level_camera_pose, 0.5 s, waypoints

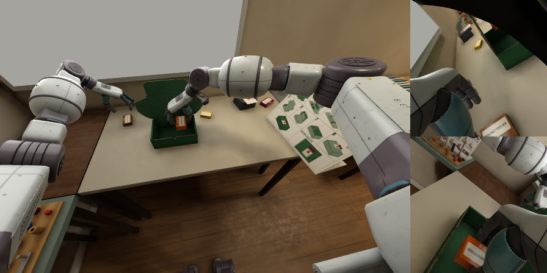R -127 494 515, -2 100 9, -99 0 -16, 46, tips 22 24 153, 30 90 155, 6 90 154. L -488 511 642, -3 100 8, -95 0 -31, 71, tips 21 -12 153, 29 -103 155, 6 -104 155. Base. Head -10 50. Camera 617, 0 77 64, 100 0 0
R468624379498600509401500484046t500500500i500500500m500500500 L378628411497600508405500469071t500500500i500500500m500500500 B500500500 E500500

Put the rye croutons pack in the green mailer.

R468638380498600508401499485031t501507499i500495499m500497499 L376643408497600508405500469070t500499500m500501500 B501501500
